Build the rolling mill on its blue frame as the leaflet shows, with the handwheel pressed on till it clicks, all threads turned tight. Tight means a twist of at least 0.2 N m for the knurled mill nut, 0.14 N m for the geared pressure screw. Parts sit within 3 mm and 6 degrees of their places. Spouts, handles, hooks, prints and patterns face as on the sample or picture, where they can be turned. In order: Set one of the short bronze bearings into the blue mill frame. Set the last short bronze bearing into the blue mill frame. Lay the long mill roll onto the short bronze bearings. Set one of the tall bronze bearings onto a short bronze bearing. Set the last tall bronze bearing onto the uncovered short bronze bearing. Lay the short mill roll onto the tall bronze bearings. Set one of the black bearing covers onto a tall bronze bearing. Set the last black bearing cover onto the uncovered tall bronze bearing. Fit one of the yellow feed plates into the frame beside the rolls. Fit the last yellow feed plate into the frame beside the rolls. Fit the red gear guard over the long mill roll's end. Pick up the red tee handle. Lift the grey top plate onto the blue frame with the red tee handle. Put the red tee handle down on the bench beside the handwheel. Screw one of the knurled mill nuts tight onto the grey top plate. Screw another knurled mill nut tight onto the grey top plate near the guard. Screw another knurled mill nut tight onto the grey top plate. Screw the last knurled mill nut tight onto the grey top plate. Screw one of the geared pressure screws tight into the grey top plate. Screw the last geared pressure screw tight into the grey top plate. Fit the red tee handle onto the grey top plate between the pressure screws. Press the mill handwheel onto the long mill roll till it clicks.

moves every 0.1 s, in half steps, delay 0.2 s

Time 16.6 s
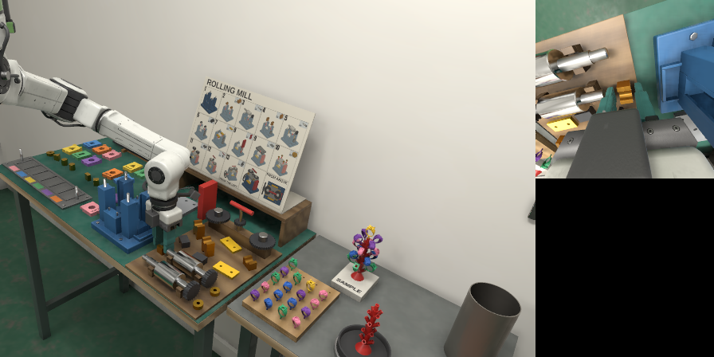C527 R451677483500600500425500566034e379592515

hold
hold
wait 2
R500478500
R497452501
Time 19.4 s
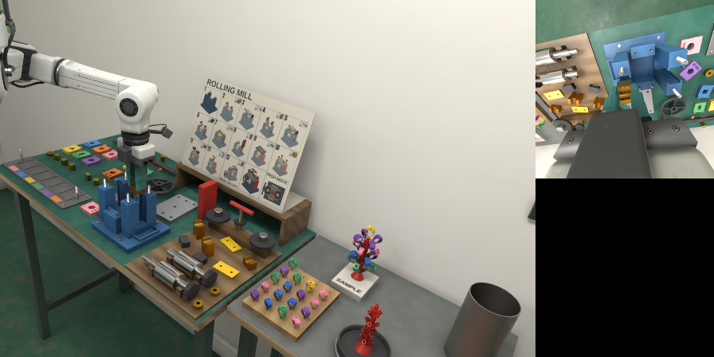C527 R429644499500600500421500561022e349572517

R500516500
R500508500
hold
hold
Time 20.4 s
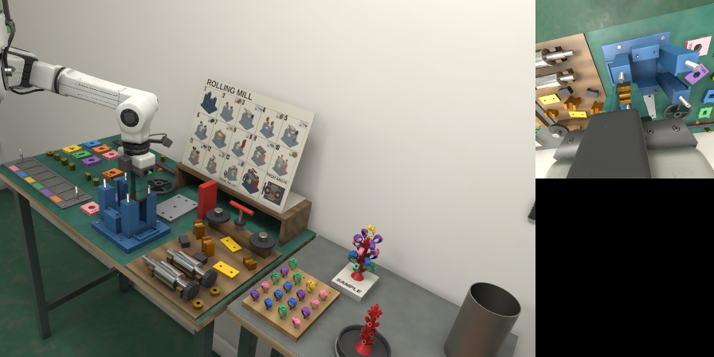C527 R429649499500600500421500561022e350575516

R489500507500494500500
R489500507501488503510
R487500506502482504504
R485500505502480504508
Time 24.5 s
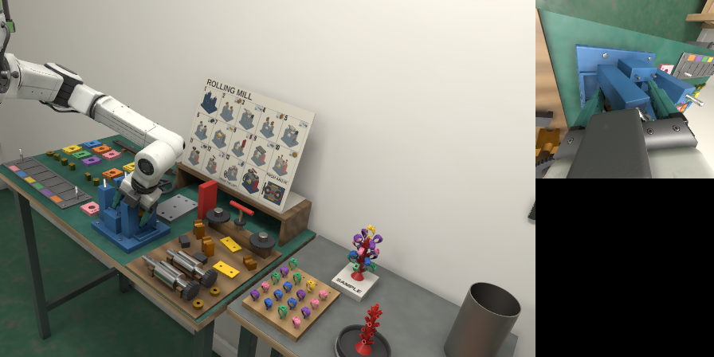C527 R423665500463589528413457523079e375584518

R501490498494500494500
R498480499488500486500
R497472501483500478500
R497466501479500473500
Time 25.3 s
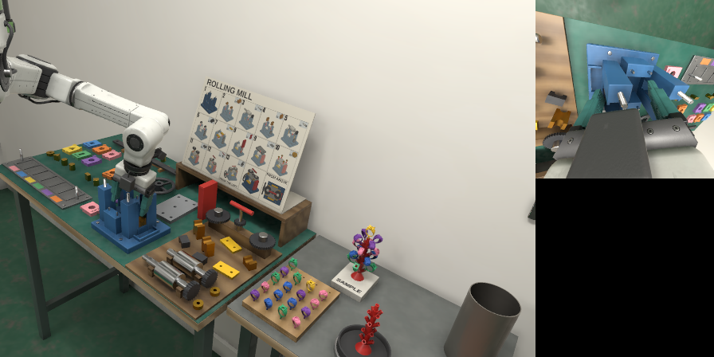C527 R424657500482597514407479529079e358579517

R514444497487506483500
R530440493496510495500
R560458482500516500500
R586482475500520500469
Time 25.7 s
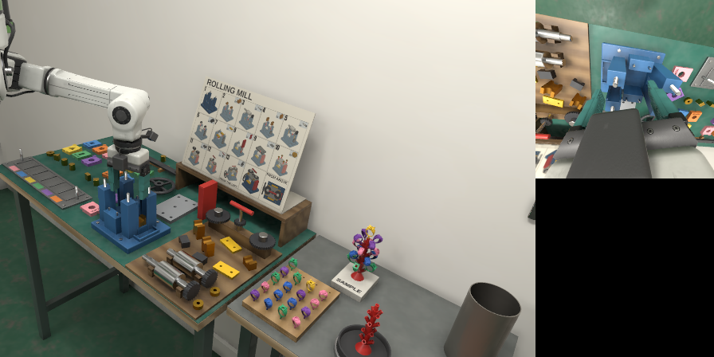C527 R425644499500600500406500533079e346574515

R599500471500522500500
R601508472500522500500
R598516473500522500500
R598520473501522498500
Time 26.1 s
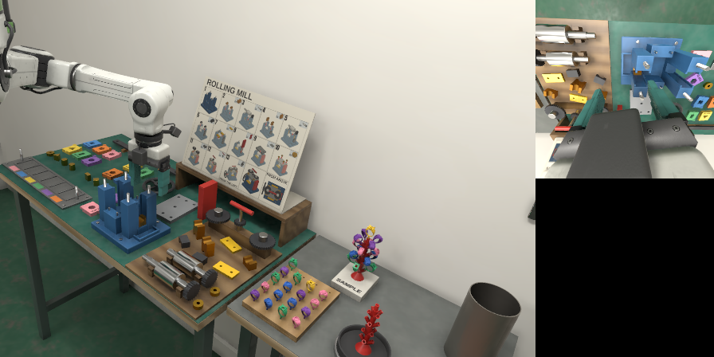C527 R441641495500600500411500545079e362575520

R598522473501522498500e606506494
R598524473501522498500
R595528474500522500500
R595530474500522500500
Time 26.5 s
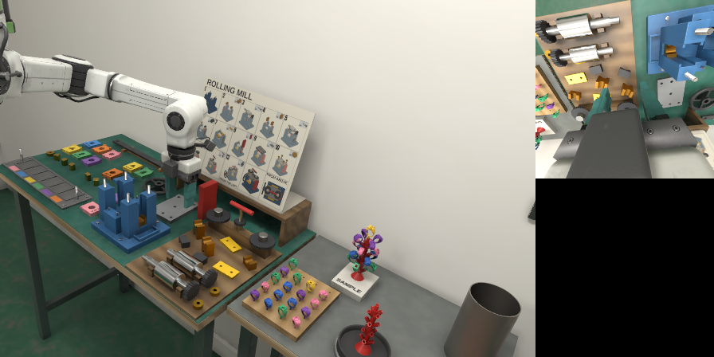C527 R465645488500600500420500560048e392577519

R595532474501522498500
R595534474501522498500
R593536474501522498500
R592538476499522497500
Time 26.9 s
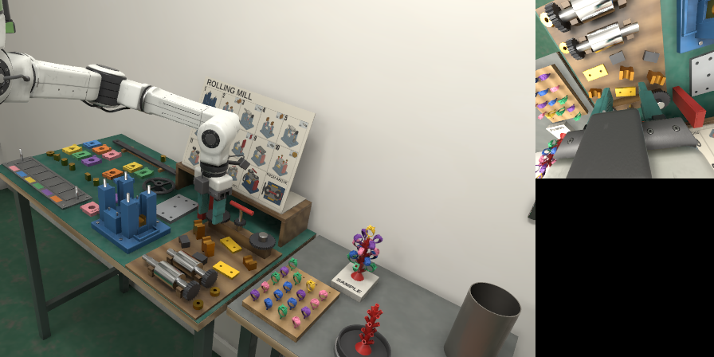C527 R483651483499600500430500571048e408580514

R586542477499522497500e579512450
R577544481501520498500
R552542487501514498500
R525536494501508498500
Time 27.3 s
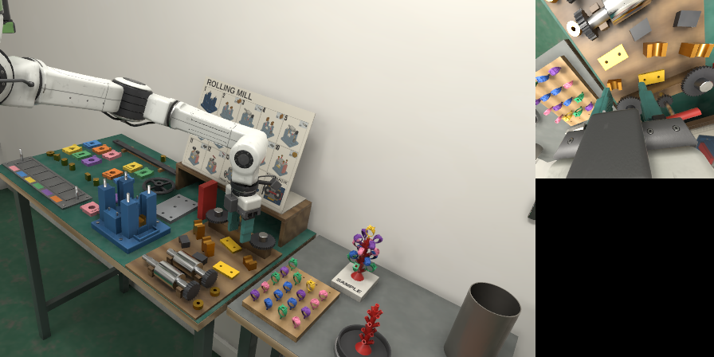C527 R502660478500600499443500582048e426584504

R507520500
hold
R499500502
hold
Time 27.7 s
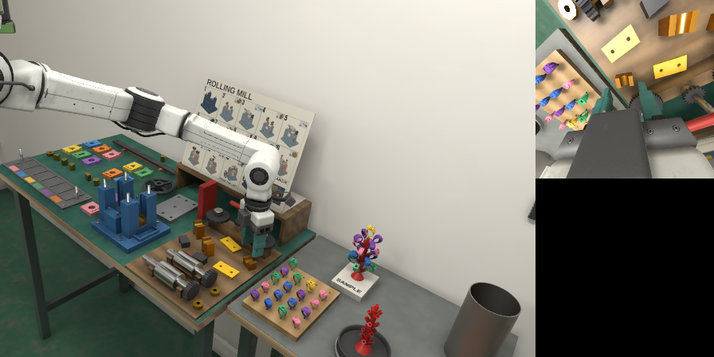C527 R510667476500600500449500586048e433587498

hold
R498514499
R498528499500498500500
R498534499
R499530502
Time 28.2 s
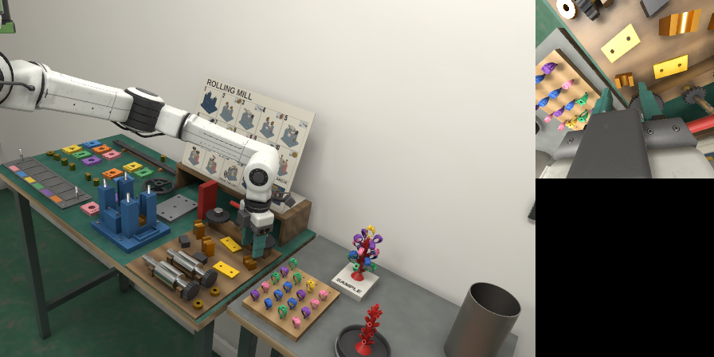C527 R510668476500600500449500586048e433587497

R498530499
R500526500
R500516500
hold
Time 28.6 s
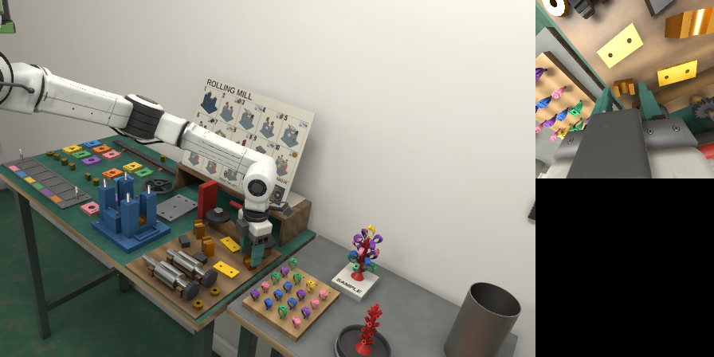C527 R509676476500600500448500585048e433592495

hold
R498498499500500500460
R500500500500500500460
R500500500500500500460
R501500498500500500460
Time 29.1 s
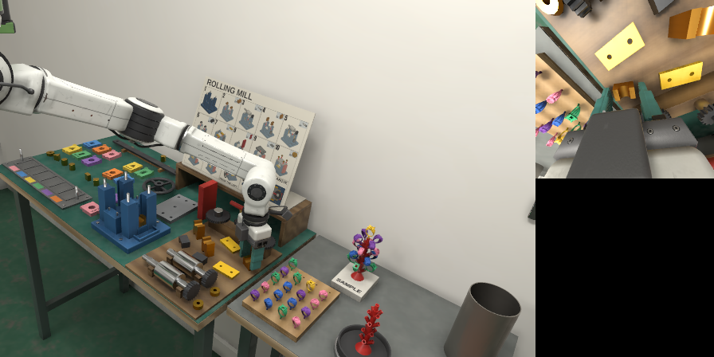C527 R509677476500600500448500585048e433592494

R498498499500500500464
hold
R500498500
hold
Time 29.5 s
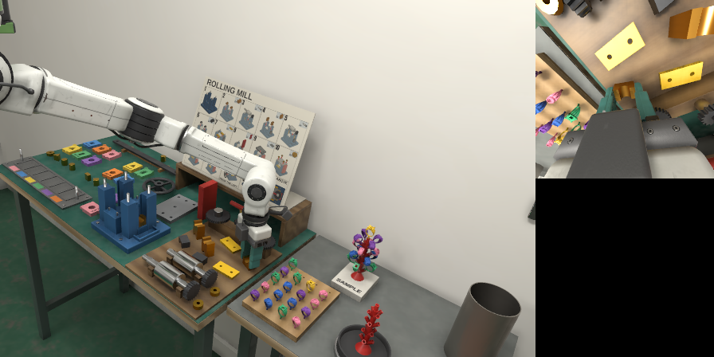C527 R509677476500600500448500585035e433592495

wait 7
R501498498
hold
R500498500
hold
R500494500
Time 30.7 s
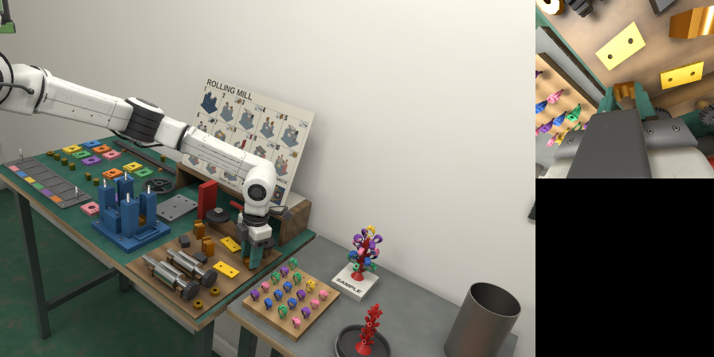C527 R510677476500600500448500585035e433592494

R500480500
R500466500e500478512
R500456500
R498458499
R489488491499500502500
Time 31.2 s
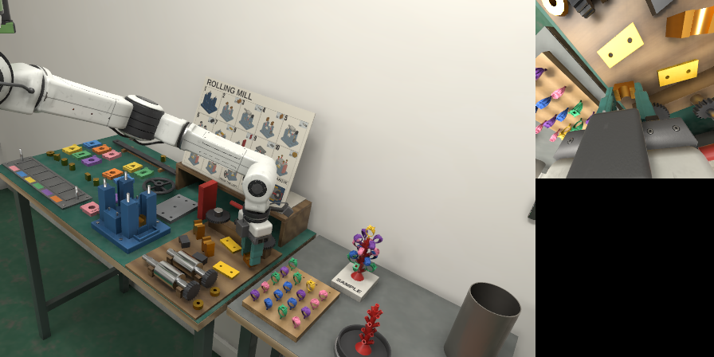C527 R510674476500600500448500585035e433590496

R483520482
R483536482
R487536487
R492526493
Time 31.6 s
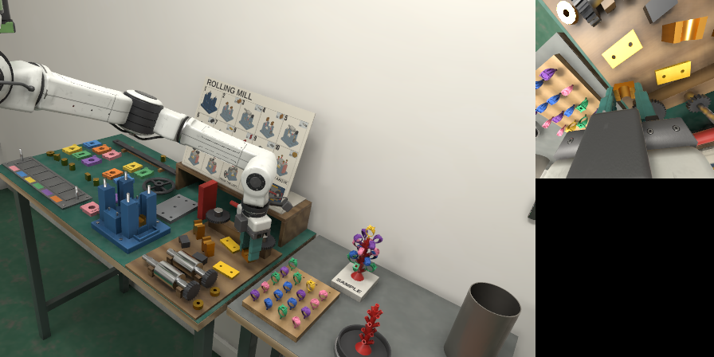C527 R508671474500600500448500585035e432589497

R498514496
hold
hold
hold
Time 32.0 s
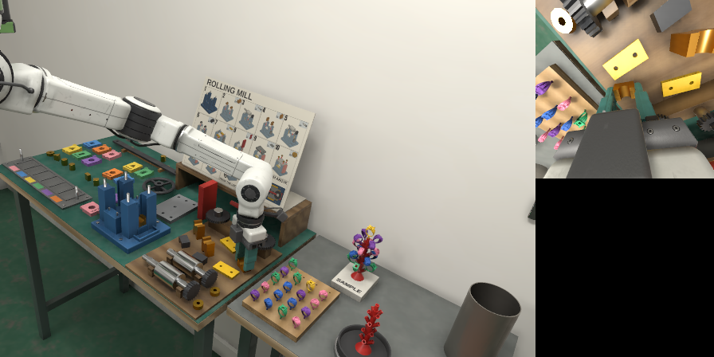C527 R506677472500600500448500585035e431592496

R500498500500500500513
hold
hold
hold
R500500500
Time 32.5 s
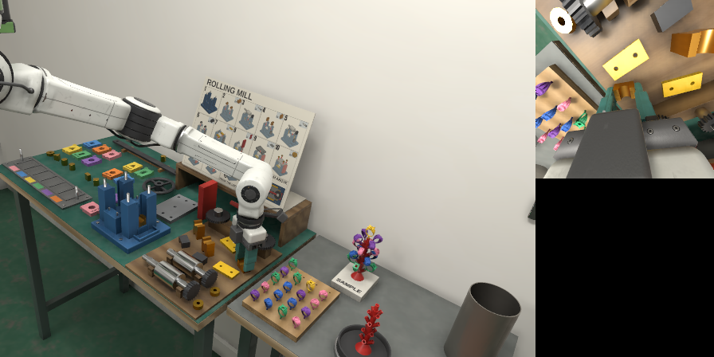C527 R506677472500600500448500585039e431592496

hold
R500488500
R500468500
R500462500500490500500
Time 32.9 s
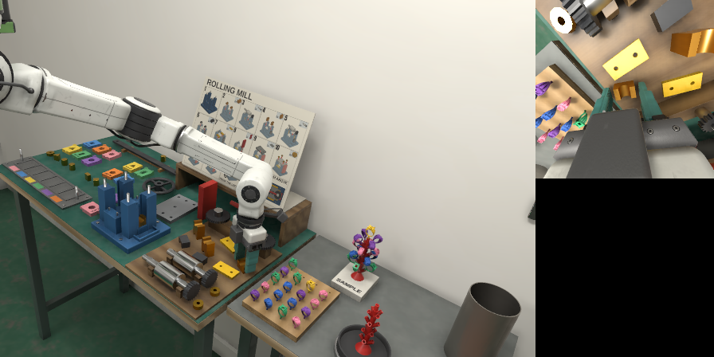C527 R506676472500600500448500585048e431592496

R500470500500472500500e498484511
R500480500500452500500e499490506
R499488502500438500500e495498504
R497492501500430500487e495504501
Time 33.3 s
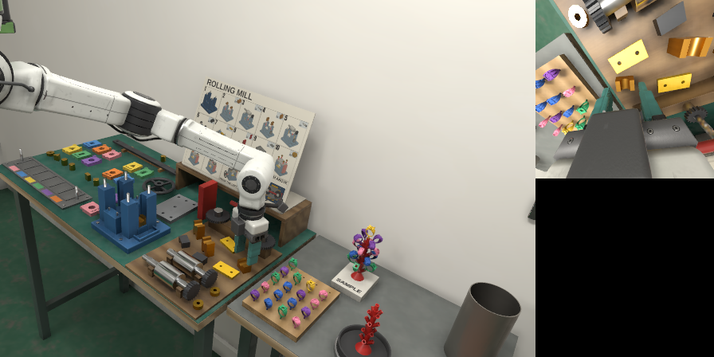C527 R506670472500600500437500577048e431590498

R497492501500428500500e495506501
R499490502500428500500e496506500
R499490502500428500500e495506501
R499490502500428500500e497506501
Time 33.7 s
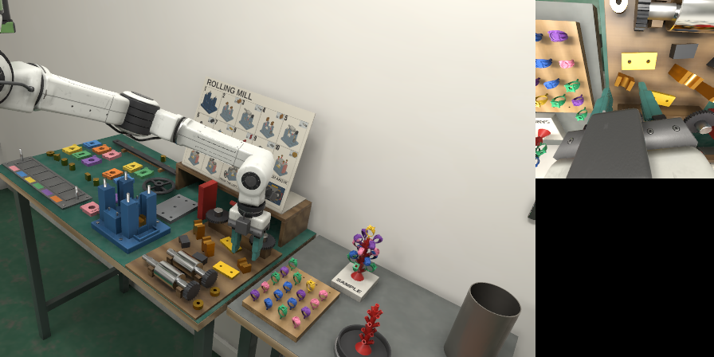C527 R506668473500600500407500536048e430590498

R500490500500428500500e498506499
R500490500500428500500e497506498
R497490501500430500500e496506500
R497496501500442500500
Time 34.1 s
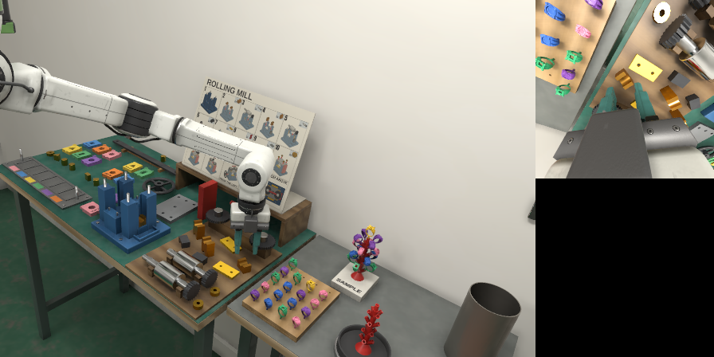C527 R506666473500600500401500483035e429591499

R499508502500462500500
R500512500500482500500
R500506500500494500500
hold
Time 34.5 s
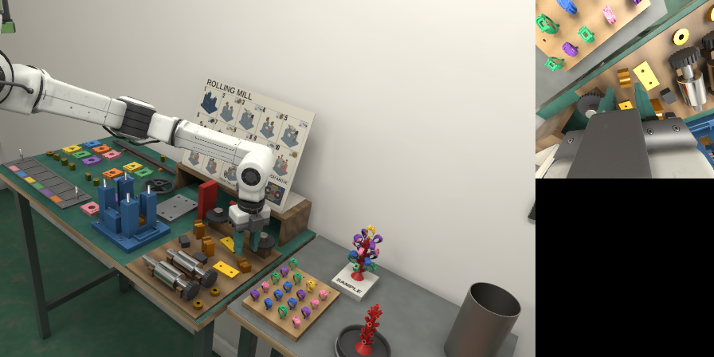C527 R506667473500600500414500448035e428593498

hold
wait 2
R498522499
R499542497
R499548497
